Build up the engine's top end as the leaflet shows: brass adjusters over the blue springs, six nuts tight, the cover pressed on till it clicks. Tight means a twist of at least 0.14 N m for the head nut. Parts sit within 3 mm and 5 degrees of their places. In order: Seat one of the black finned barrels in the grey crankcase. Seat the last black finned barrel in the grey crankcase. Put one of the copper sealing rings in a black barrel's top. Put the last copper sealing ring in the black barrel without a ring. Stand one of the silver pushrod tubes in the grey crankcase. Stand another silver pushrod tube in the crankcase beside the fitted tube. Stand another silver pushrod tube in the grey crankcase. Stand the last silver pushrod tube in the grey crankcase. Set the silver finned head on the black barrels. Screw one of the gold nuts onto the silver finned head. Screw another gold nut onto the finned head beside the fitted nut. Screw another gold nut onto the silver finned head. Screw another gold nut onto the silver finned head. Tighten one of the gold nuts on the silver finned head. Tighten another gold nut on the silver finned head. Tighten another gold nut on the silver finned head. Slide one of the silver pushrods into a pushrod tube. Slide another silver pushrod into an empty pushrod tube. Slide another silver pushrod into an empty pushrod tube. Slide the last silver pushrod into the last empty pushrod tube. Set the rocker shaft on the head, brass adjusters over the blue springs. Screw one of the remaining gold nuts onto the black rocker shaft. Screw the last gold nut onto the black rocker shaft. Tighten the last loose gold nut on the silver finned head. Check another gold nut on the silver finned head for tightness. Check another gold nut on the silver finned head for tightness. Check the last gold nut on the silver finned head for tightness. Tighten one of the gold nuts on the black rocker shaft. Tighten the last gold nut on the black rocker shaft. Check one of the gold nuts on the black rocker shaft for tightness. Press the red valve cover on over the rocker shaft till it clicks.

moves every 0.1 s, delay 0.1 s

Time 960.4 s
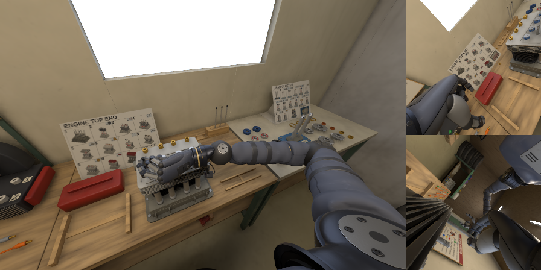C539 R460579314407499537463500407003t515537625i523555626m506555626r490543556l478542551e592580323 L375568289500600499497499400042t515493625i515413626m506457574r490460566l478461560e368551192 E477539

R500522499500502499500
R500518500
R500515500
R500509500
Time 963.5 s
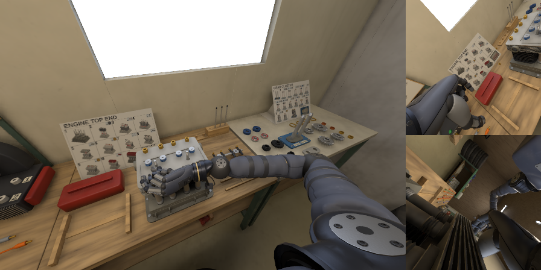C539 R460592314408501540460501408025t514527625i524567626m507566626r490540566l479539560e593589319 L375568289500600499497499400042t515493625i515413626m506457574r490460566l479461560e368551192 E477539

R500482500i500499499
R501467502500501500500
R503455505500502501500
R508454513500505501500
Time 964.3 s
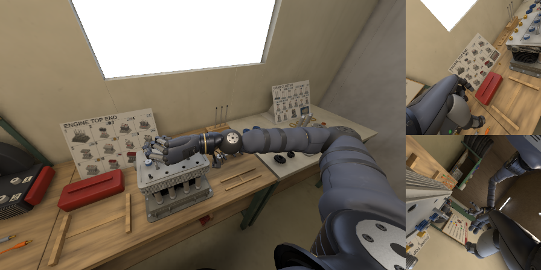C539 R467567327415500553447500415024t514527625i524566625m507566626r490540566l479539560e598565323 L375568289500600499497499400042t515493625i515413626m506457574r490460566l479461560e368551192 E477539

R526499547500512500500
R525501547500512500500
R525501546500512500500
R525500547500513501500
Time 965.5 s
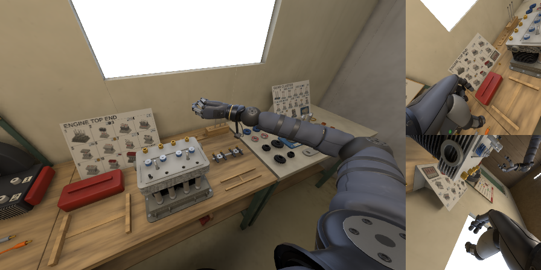C539 R501568389455500589411500455026t515526624i524567626m507567625r490540566l479539560e610567313 L375568289500600499497499400042t515493625i515413626m506457574r490460566l479461560e368551192 E477539

R522523542500512500500
R520529539500511500500
R518534536500510500500
R518537535500510500500
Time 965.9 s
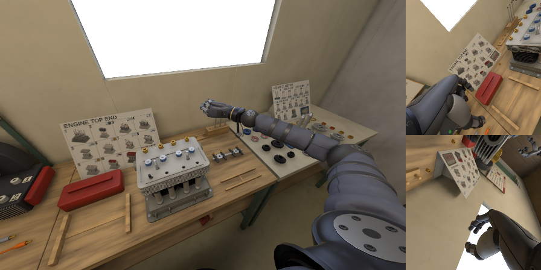C539 R510578408470500595405500470026t515526624i524567626m507567625r490540566l479539560e606575314 L375568288500600499497499400042t515493625i515413626m506457574r490460566l479461560e368551192 E477539

R518538534500510500500
R517538534500510500500
R517537534500510500500i500501499
R516533533500510500500
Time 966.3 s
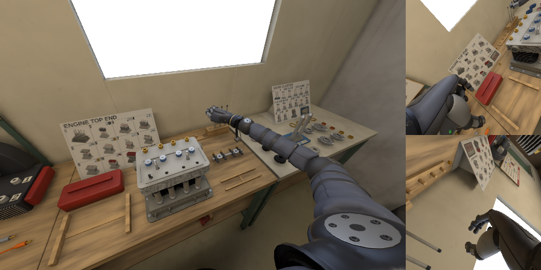C539 R518595423484500599401500484026t515526624i524567626m507567625r490540566l479539560e598589315 L375568288500600499497499400042t515493625i515413626m506457574r490460566l479461560e368551192 E477539

R513528530500508500500
R507518527501505500500
R502508523
R500501516500501500500
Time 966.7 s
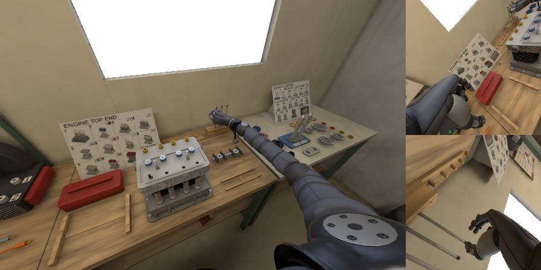C539 R523605436493499600400500493026t515526624i524568625m507567625r490540566l479539560e585599317 L375568288500600499497499400042t515493625i515413626m506457574r490460566l479461560e368551192 E477539

R500500507
hold
hold
hold
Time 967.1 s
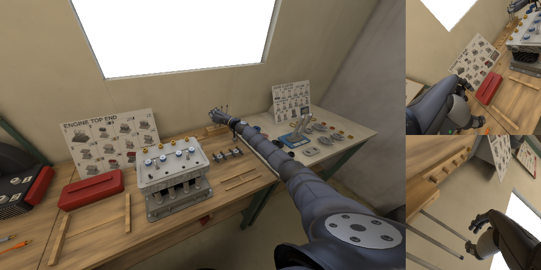C539 R523605439494500600400500494026t515526624i524568625m507567625r490540566l479539560e580599319 L375568289500600499497499400042t515493625i515413626m506457574r490460566l479461560e368551192 E477539

hold
hold
R500499507
R500499514
R500499518
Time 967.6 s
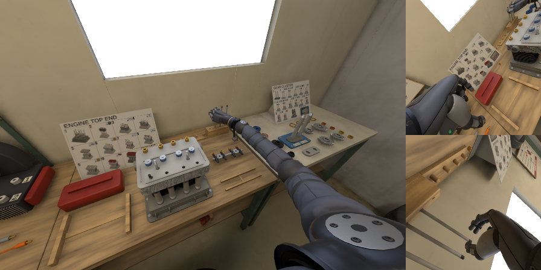C539 R523605441494500600400500494026t515526624i524568625m507567625r490540566l479539560e579598320 L375568289500600499497499400042t515493625i515413626m506457574r490460566l479461560e368551192 E477539

R500500517
R500499510
hold
hold
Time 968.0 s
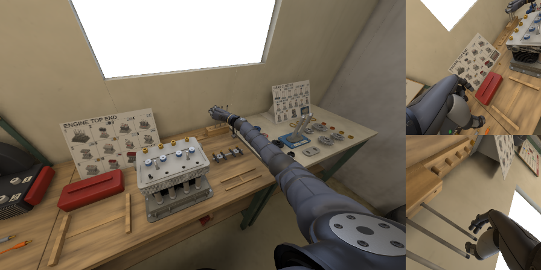C539 R524605446494500600400500494026t515526624i524568625m507567625r490540566l479539560e572596324 L375568288500600499497499400042t515493625i515413626m506457574r490460566l479461560e368551192 E477539

Rt500503500i500497500m500497500
Rm500496500
Rt500503500i500496500m500496500
Rt500503500i500496500m500496500
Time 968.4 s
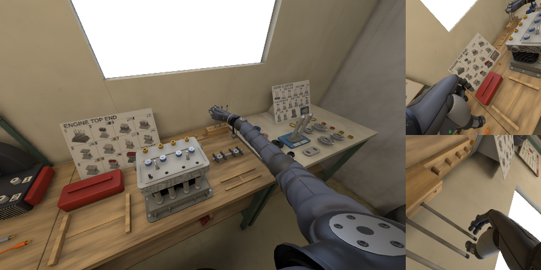C539 R523605446494500600400500494021t515529624i524565625m507564625r490540566l479539560e572596324 L375568288500600499497499400042t515493625i515413626m506457574r490460566l479461560e368551192 E477539

Ri500496500m500496500
Rt500503500i500496500m500496500
Ri500496500m500496500
Rt499503500i500496500m500496500
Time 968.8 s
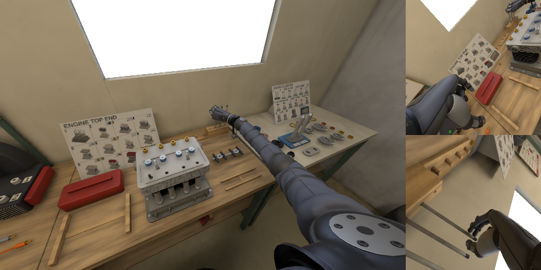C539 R523605446494500600400500494013t516532624i524560625m507559625r490540566l479539560e572596324 L375568289500600499497499400042t515493625i515413626m506457574r490460566l479461560e368551192 E477539

Rt499503500i500496500m500496500
Rt500503500i500496500m500496500
Rt500503500i500496500m500496500
Rt500499500i500495500m499500500
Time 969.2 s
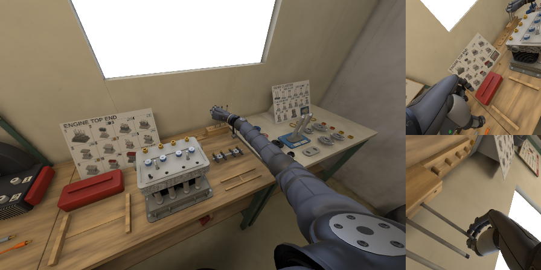C539 R523605446494500600400500494006t515534624i524556625m507555625r490540566l479539560e572596324 L375568289500600499497499400042t515493625i515413626m506457574r490460566l479461560e368551192 E477539

Rt500501500m500499500
Rt501506498i499499499m500497498r500500499l500500499
Rt501513496i498497498m500494497r500500497l501500497
Rt502516495i498495497m499494497
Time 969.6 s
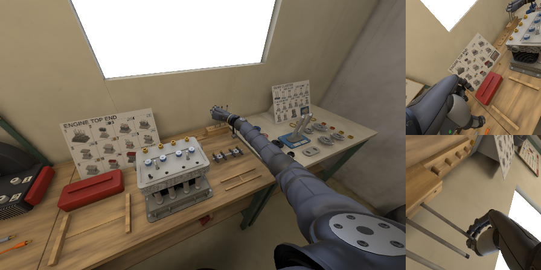C539 R523605446494500600400500494004t515534624i524554625m507554625r490540565l479539559e572596324 L375568288500600499497499400042t515493625i515413626m506457574r490460566l479461560e368551192 E477539

Rt501514496r500500497l501501497
R500500500m499494497r500500497l501500497
Rm500493497r500500497l500500498
Rr500500497l500500498
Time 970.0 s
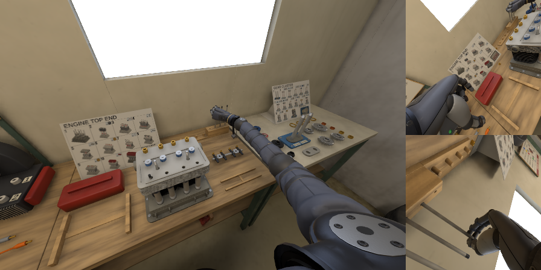C539 R523605446494500600400500494002t515536624i523554625m506554625r490540561l479539555e572596324 L375568288500600499497499400042t515493625i515413626m506457574r490460566l479461560e368551192 E477539

hold
Rr500501497l500501498
hold
R500498500
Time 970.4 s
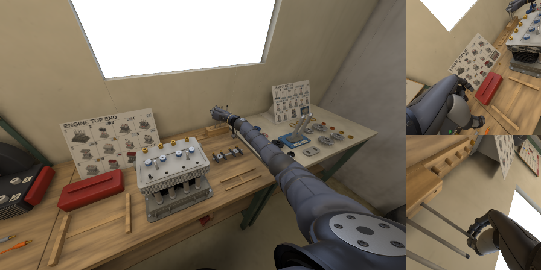C539 R523605446494500600400500494002t515536624i523554625m507554625r490540558l479540553e572596324 L375568289500600499497499400042t515493625i515413626m506457574r490460566l479461560e368551192 E477539

R500489500r500501499l500501499
R501478500
R501471500
R500470499r499501499l500501499
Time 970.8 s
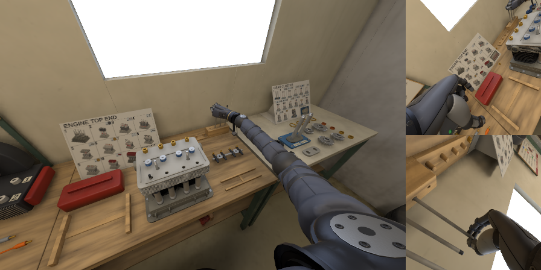C539 R524599446494500600400500494002t515536624i523554625m507554625r490541557l478541552e575594325 L375568288500600499497499400042t515493625i515413626m506457574r490460566l479461560e368551192 E477539

R500470499
R500470499
R500470497500499500500
R500470491500497500500
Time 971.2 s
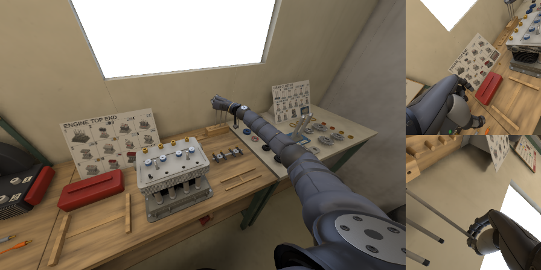C539 R523586446494500600400500494002t515536624i523554625m507554625r490542556l478542551e580586326 L375568288500600499497499400042t515493625i515413626m506457574r490460566l479461560e368551192 E477539

R499469478500494500500
R499467466500492500500
R499467458500490500500
R498467455500489500500
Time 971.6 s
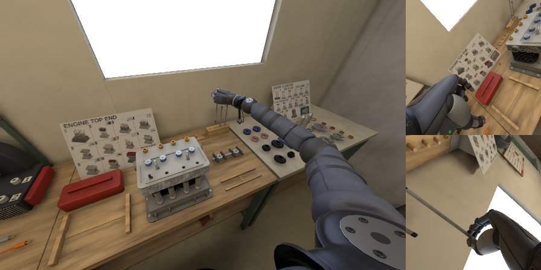C539 R523573435485500599401500485002t515536624i523554625m507554625r490542556l478542551e592577324 L375568288500600499497499400042t515493625i515413626m506457574r490460566l479461560e368551192 E477539

R497468454500489500500
R497469454500488500500
R497471453500488500500
R497473451500488500500
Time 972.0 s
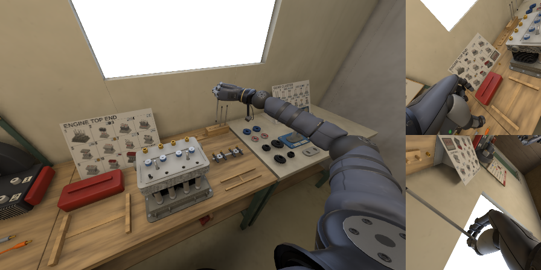C539 R521559415469500595405500469002t515536624i523554625m507554625r490542556l478542551e606568316 L375568288500600499497499400042t515493625i515413626m506457574r490460566l479461560e368551192 E477539

R497476450500487500500
R497478449500487500500
R496480449500487500500
R496481448500487500500
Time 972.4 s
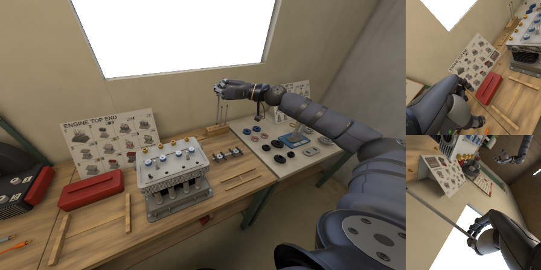C539 R519550393453500588412500453002t515536624i523554625m507554625r490542556l478542551e615563307 L375568289500600499497499400042t515493625i515413626m506457574r490460566l479461560e368551192 E477539

R496480448500487500500
R496481448500487500500
R495481449501487500500
R494482449501487501500
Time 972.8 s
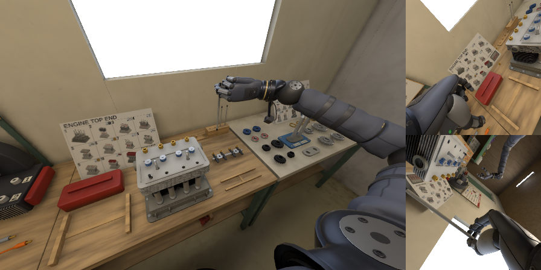C539 R517542370438501578422500438002t515536624i523554625m507554625r490542556l478542551e622558298 L375568289500600499497499400042t515493625i515413626m506457574r490460566l479461560e368551192 E477539

R489483450500486501500
R482486451500486500500
R474490455500486500500
R468494458500486500500i499495499r500501500
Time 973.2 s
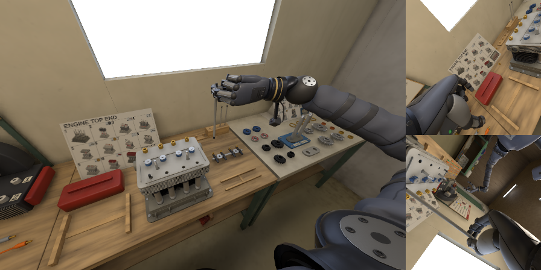C539 R511536348424500565435500424002t515536624i523554625m507554625r490542556l478542551e625554293 L375568289500600499497499400042t515493625i515413626m506457574r490460566l479461560e368551192 E477539

R462498463500486500500
R458500466501486500500
R457502468500487500500
R457505469500487500500
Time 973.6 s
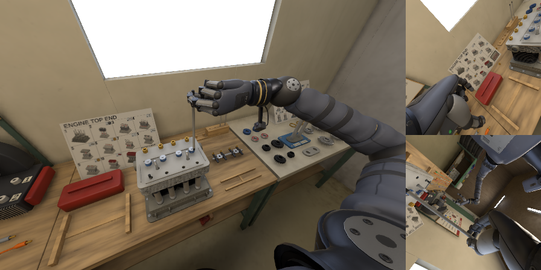C539 R493535332412500548452500412002t515536624i524554626m507554625r490543556l478542551e618560304 L375568288500600499497499400042t515493625i515413626m506457574r490460566l479461560e368551192 E477539

R457511472500487500500
R459517478500488501500
R469522487500491501500
R482522495500495500500
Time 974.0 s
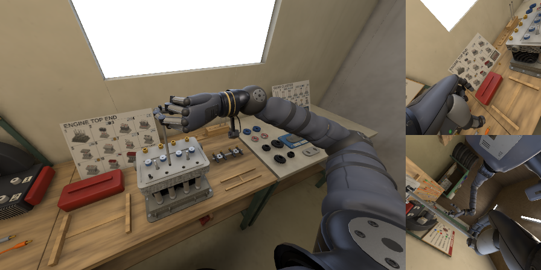C539 R475541320405500531469500405003t515536624i524554626m507554625r490543556l478542551e603566319 L375568288500600499497499400042t515493625i515413626m506457574r490460566l479461560e368551192 E477539

R494513499
R500505500500499500500
hold
hold
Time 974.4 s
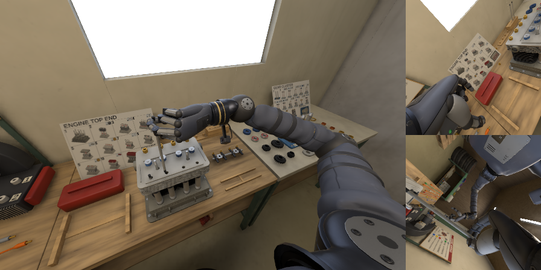C539 R472546320404500528472500404003t515536624i524554626m507554625r490543556l478542551e598570322 L375568289500600499497499400042t515493625i515413626m506457574r490460566l479461560e368551192 E477539

R499499500
hold
hold
hold
hold
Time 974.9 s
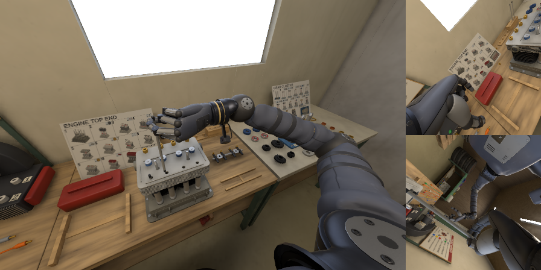C539 R472546320404500528472500404003t515536624i524554626m507554625r490543556l478542551e598570322 L375568289500600499497499400042t515493625i515413626m506457574r490460566l479461560e368551192 E477539

R500505500501500499500
R500511500503500499500
R500513500
R500513500
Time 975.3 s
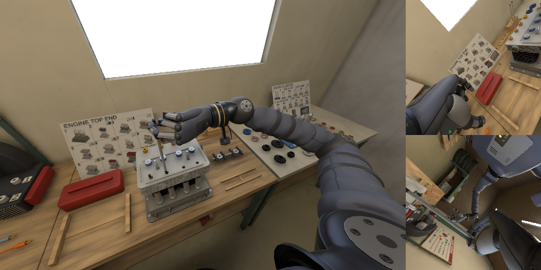C539 R472549319404500528472503404003t515536624i524554626m507554625r490543556l478542551e599570322 L375568289500600499497499400042t515493625i515413626m506457574r490460566l479461560e368551192 E477539

R500514501
R500517501
R500520500
R500524499500501499500
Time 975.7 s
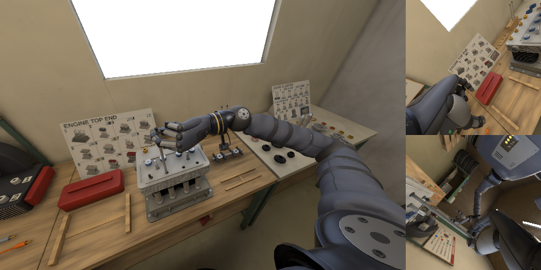C539 R472556320404500528472503404003t515536624i524554626m507554625r490543556l478542551e599574320 L375568288500600499497499400042t515493625i515413626m506457574r490460566l479461560e368551192 E477539

R501530499499503499500
R501535499499504500500t500512496
R500537499499505501500
R500537499499505501500
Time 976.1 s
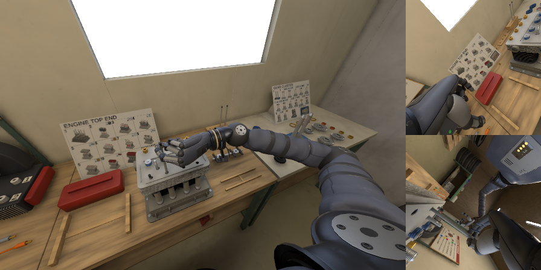C539 R472569320405500532468502405003t515536624i524554626m507554625r490543556l478542551e601579317 L375568289500600499497499400042t515493625i515413626m506457574r490460566l479461560e368551192 E477539

R500537499499505500500
R500536499499505500500
R500529499
R500522500500502500500
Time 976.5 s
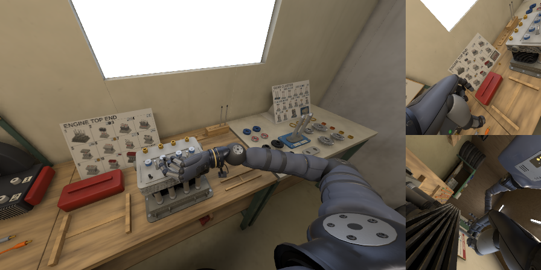C539 R472585320408500539461500408003t515536624i524554626m507554625r490543556l478542551e603587311 L375568289500600499497499400042t515493625i515413626m506457574r490460566l479461560e368551192 E477539

R500517500
R500515500
R500509500
hold
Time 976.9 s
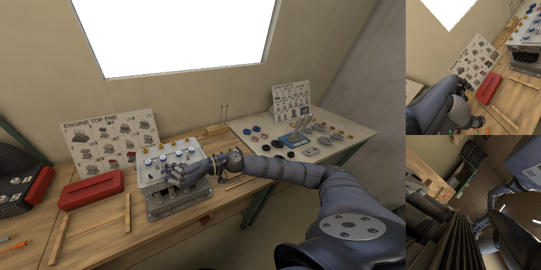C539 R472592320408500540460500408003t515536624i524554626m507554625r490543556l478542551e603592308 L375568289500600499497499400042t515493625i515413626m506457574r490460566l479461560e368551192 E477539

R501501500
hold
Rt500509497i499496498m499495497
Rt500503499i500499499m500498499
Rt500499500i500501500m500501500
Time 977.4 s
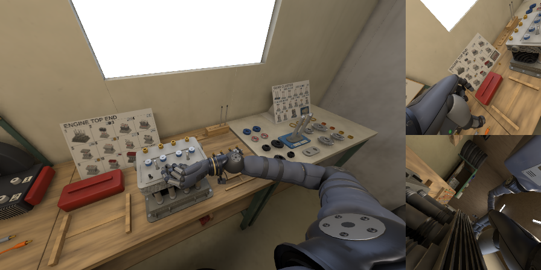C539 R472592319408500540460500408003t515536624i523555625m507554625r490543556l478542551e603592308 L375568289500600499497499400042t515493625i515413626m506457574r490460566l479461560e368551192 E477539

Rt500498500i500502500m500502500
Rt500497500i500503500m500503500
Rt500496500i500504500m500504500
Ri500507500m500506500r500500503l500498503
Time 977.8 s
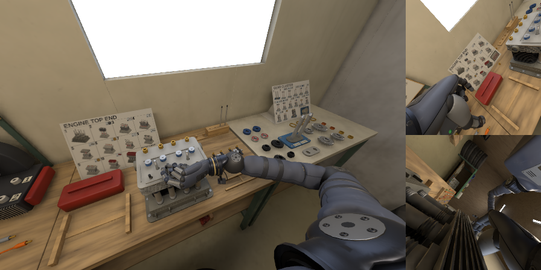C539 R472592320408500540460500408008t515533624i523557625m507557625r490543556l478542551e603592308 L375568289500600499497499400042t515493625i515413626m506457574r490460566l479461560e368551192 E477539

Rt500499500i501507500r500499504l500499503
Rt500498500i501509500m500505500r500498507l501498506
Rt500496500i501510500m500505500l501500503
Ri500509500r500501503l500500503
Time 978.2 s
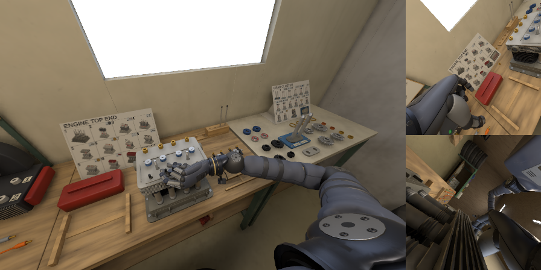C539 R472592320409500540460500409019t515530624i523565625m507564625r490541562l478540556e603592308 L375568289500600499497499400042t515493625i515413626m506457574r490460566l479461560e368551192 E477539

Rr500500502l500500502
Rm499501500
hold
Ri501499501r500499501l501500501
Ri501498501
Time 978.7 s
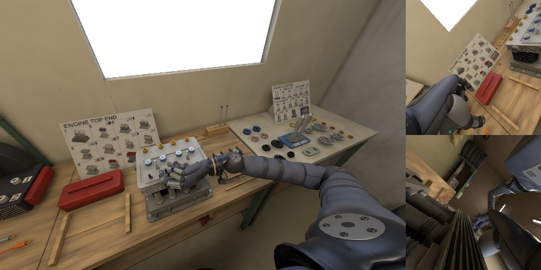C539 R472592320408500540460500408027t515527624i523571625m506567625r490541565l478540558e603592308 L375568289500600499497499400042t515493625i515413626m506457574r490460566l479461560e368551192 E477539

Ri501498501r500500501l500499501
Ri501498500l500499501
Ri500497500
R500498501
R500489501i500497499
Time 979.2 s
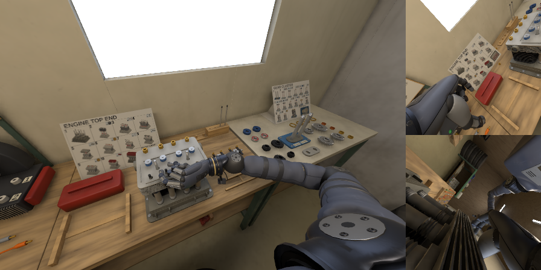C539 R472592319408500540460500408025t515527624i524568626m506567625r490540566l478539560e603592308 L375568289500600499497499400042t515493625i515413626m506457574r490460566l479461560e368551192 E477539

R501476501500501500500
R503464506500503500500
R508459515500506500500i500501500
R515467527500509500500
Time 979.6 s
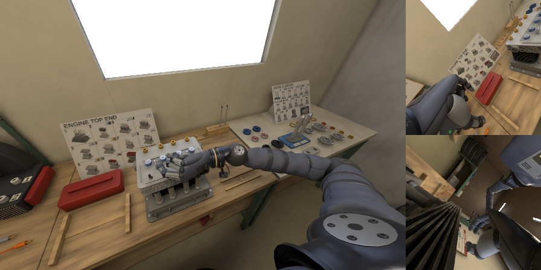C539 R473581322410500543457500410024t515527624i524566625m506567625r490540566l479539560e604586311 L375568289500600499497499400042t515493625i515413626m506457574r490460566l479461560e368551192 E477539

R520480539500512500500
R523491545500513501500
R524497547500514501500t500499500
R524500547500514500500
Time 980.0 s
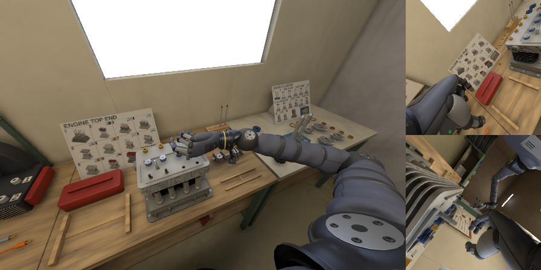C539 R482573339419500558442500419025t515527624i524567625m506567625r490540566l479539560e610577309 L375568289500600499497499400042t515493625i515413626m506457574r490460566l479461560e368551192 E477539

R523500547500514500500
R523500547501514500500
R524500547501514500500
R524500548500514500500
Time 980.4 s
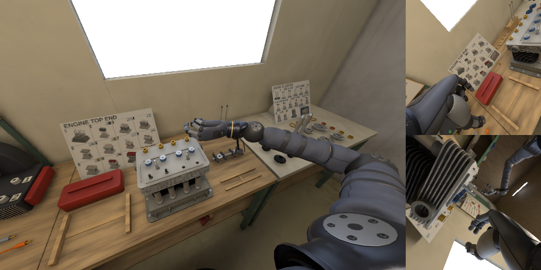C539 R493573360432500574426500432026t515526624i524567625m506567625r490540566l479539560e613576306 L375568289500600499497499400042t515493625i515413626m506457574r490460566l479461560e368551192 E477539

R524500547500514500500m500501500
R523500547500513500500
R523501547500514500500
R523503547500514500500
